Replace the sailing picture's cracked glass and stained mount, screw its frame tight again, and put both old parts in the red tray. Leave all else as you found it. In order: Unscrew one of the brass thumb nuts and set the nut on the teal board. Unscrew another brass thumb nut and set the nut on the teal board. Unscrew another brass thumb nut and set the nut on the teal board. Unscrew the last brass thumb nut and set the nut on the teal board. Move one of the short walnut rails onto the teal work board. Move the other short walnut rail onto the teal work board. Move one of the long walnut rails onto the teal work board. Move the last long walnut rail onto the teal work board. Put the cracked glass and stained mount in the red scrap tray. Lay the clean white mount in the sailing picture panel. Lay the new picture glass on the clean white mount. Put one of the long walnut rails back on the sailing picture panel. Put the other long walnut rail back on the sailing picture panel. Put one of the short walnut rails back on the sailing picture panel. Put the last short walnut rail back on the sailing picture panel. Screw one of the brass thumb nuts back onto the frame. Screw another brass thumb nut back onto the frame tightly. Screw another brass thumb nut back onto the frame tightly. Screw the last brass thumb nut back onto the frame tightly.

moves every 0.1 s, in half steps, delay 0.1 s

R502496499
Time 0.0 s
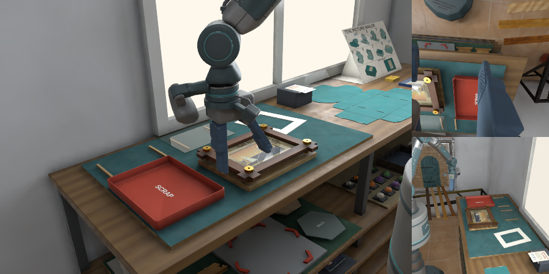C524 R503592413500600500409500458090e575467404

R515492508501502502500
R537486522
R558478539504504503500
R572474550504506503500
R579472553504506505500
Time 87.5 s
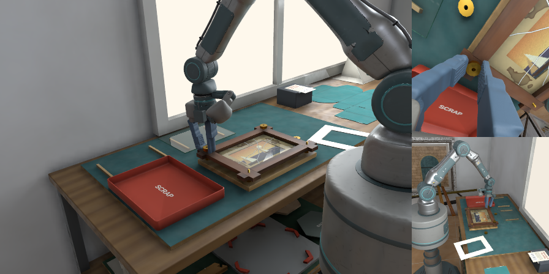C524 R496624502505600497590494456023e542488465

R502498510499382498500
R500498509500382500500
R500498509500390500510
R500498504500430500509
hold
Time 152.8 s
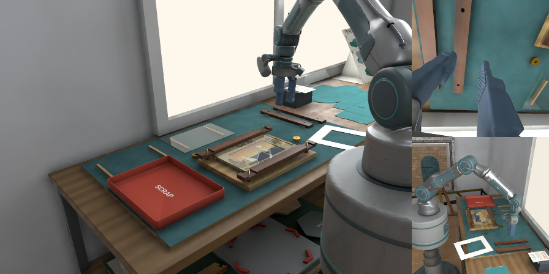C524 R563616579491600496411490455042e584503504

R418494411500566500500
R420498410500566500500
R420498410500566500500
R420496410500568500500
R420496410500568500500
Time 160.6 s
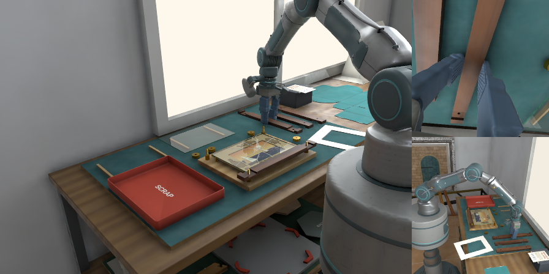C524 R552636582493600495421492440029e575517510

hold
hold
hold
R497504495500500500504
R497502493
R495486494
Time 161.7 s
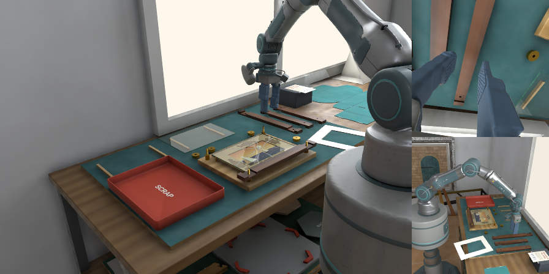C524 R551621581493600496420492440042e576509506

R489470403500546500500
R488486386500554500500
R490496381498556501500
R490498381498558501500
R490496381498558501500
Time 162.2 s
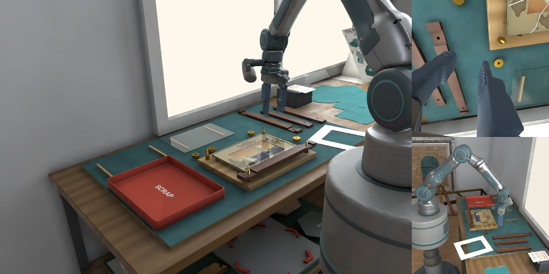C524 R549616553492600500402492482042e576489490

R490496381498558501500
R490498381499556498500
R490498381499556498500
R490496381498558501500
R490496381498558501500
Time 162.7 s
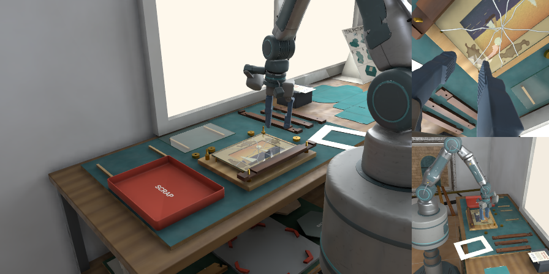C524 R546616521493600504407492536042e575475471

R491498383498558501500
R492498384500556500500
R493504401500548500500
R494516432498534501500
R496518464498518501500
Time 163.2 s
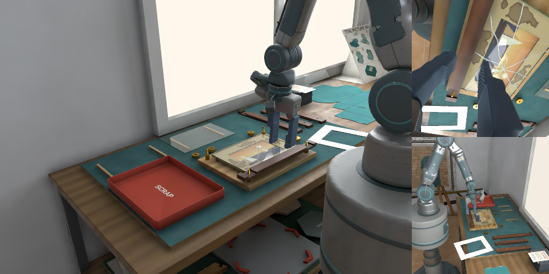C524 R544617492495600508435490575042e574468454

R500510487498506501500
hold
hold
hold
R498518501500500500497
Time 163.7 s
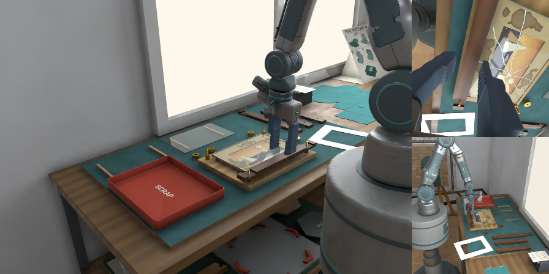C524 R544619489495600507439491579042e572469454

R498536501
R499540498
R503530496500500500497
R505516496
hold
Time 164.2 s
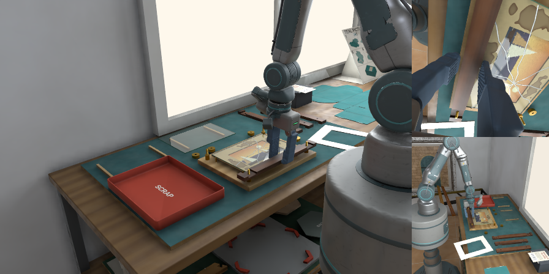C524 R544627489495600507439492579036e566473461

hold
hold
R501498497500500500497
hold
R501498497500500500491
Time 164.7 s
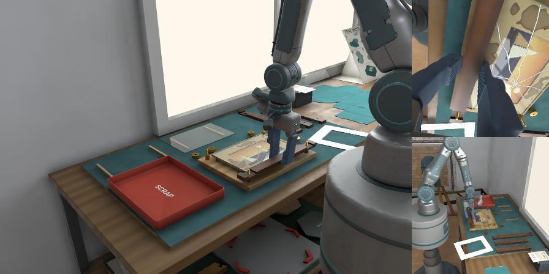C524 R544628489495600507439491579033e566474462

hold
R502498499
hold
R502498499500500500493
R502498499500500500504
hold
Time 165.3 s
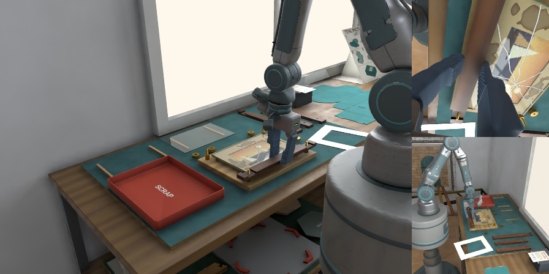C524 R544628489495600507439492579029e566474462

hold
hold
hold
R502490499
R502482499
R502474499
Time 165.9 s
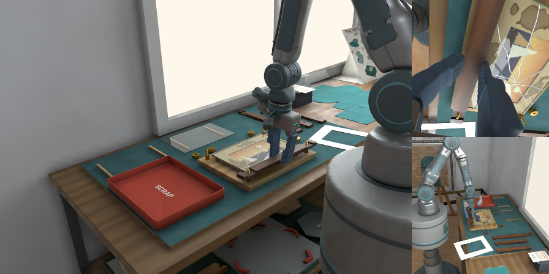C524 R544626489495600507440492579029e567473460

R501470497
R502464499
R502462499
R502474499
hold
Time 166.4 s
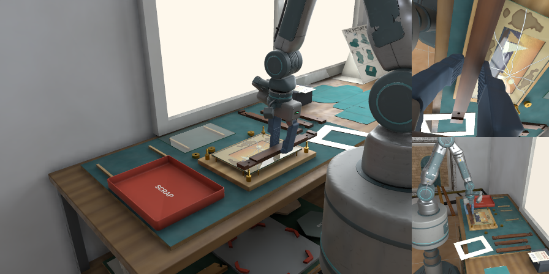C524 R544618489495600507439491579029e572468454

R500498500
hold
R501498502500498500500
R500498524500484500500
R497496555500470500500
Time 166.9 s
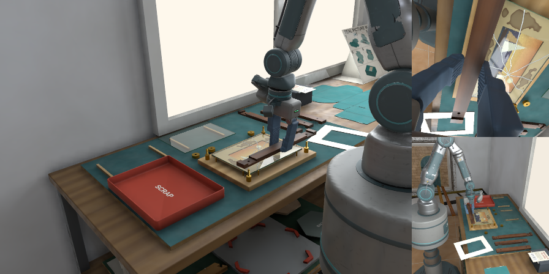C524 R544618490495600507438492578029e572468454

R495496587500454500500
R495498606500444500500
R494498613501438502500
R493498616503436501500
R493496616503436501500
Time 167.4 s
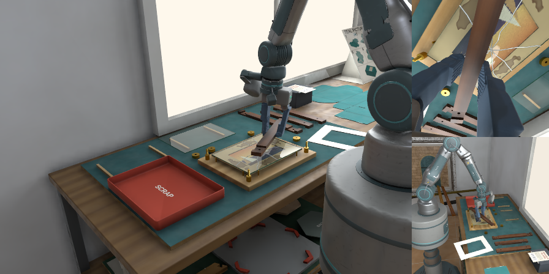C524 R542618519492600503406492534029e572476471

R492496614502436499500
R492496614502436499500
R492498614502436499500
R494498613503436501500
R494498613501436502500
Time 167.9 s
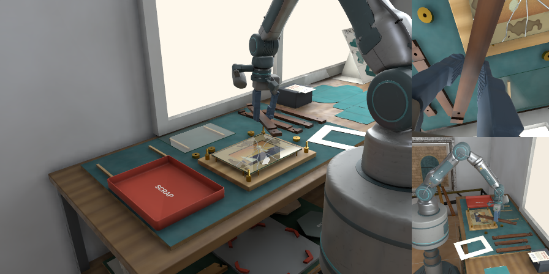C524 R539618548492600498402492480029e571486485

R494504609501438502500
R494518598503444501500
R496546562503466501500
R499570521502488499500
R500568500
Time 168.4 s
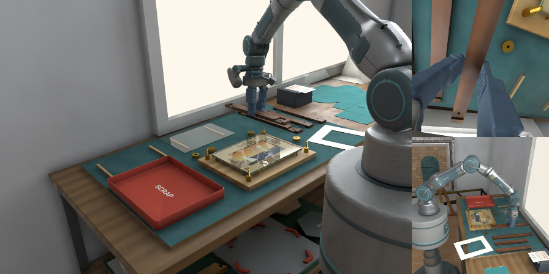C524 R538625572493600494421491440029e569505501

R498552496
R498534496
R500520496
R501508497
R501504497
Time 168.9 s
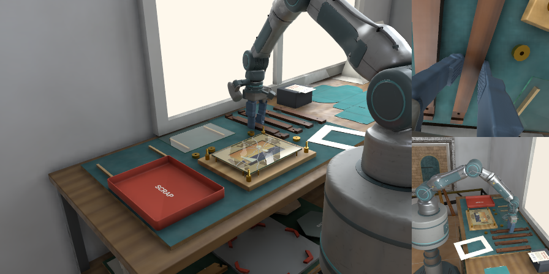C524 R538636572493600495421492439029e568512505

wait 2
R501504497500500500510
R501504497500500500509
hold
R498504496
R498502496500500500503
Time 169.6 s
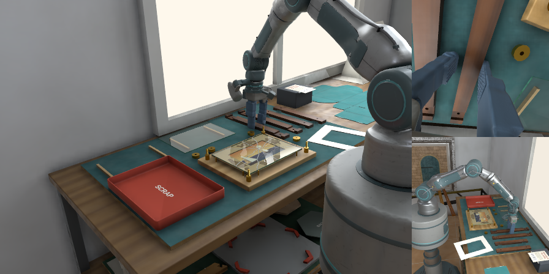C524 R538636572493600495421492439039e568513506

R497502495
R497480495
R497442495
R490416485501500497492
R477420465499500494500
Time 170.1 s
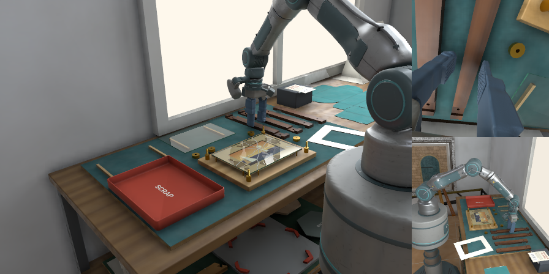C524 R537631572493600495421492439042e568509504

R461444446497502488500
R452468432495502485500
R449486420499502483500
R446494409500500482500
R446496400501500479500
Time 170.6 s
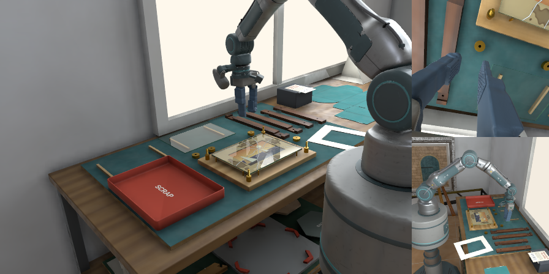C524 R527618557504600494420500440034e561499493

R451498397503500479500
R457498396506500480500
R463496394508500480500
R467496394511500481500
R471498392514498482500
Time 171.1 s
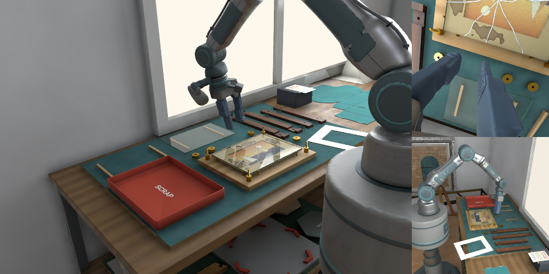C524 R514618529523597499421518441034e547493477

R477498391516496483500
R483496391520496486500
R490500396521496488500
R495510405520494491500
R499520419519494493500
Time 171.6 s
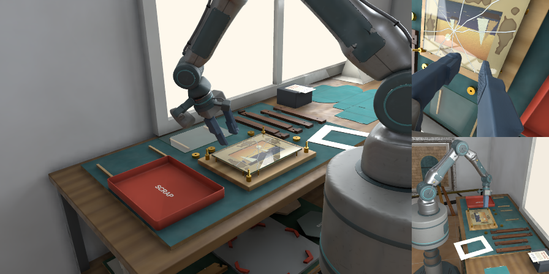C524 R508618500537591517427540444034e537488458

R501526431518494496500
R501522451513496498500
R502510477
hold
R504498500
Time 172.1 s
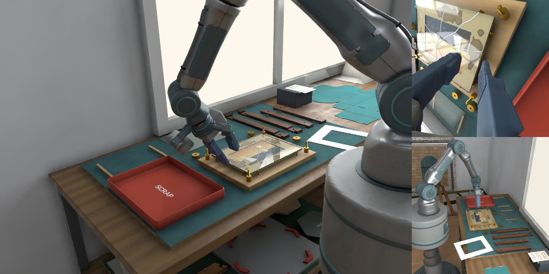C524 R508624485540586531432550447034e531489447

hold
R505506502
R509522509501502502500
R510532511
R510530506
